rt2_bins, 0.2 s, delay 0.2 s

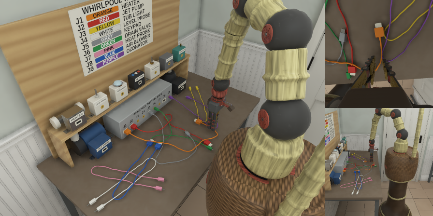R 268 -389 883, 0 1 -100, -30 -96 0, 22. Base. Camera 147 568 1777, 31 -70 -64, -92 -40 -1

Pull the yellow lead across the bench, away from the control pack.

0 128 128 136 128 128 128 212 128 128 128
